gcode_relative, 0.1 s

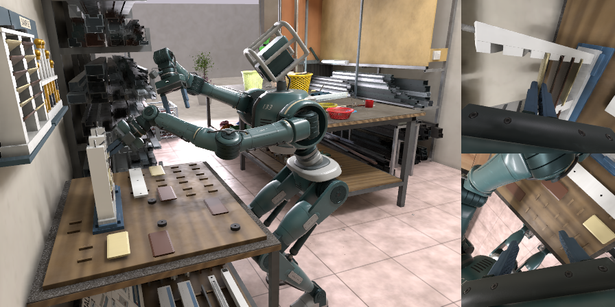R 463 -31 316, -13 36 -92, 79 -53 -31, 74. L 740 50 193, 82 -1 -57, -57 0 -82, 4. Base. Camera 704 1266 532, -31 -90 -30, -94 34 -3

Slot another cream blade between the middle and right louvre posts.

T2 G91 G1 X0.0 Y0.0 Z0.0 A0.0 B0.0 C0.0 S19.0
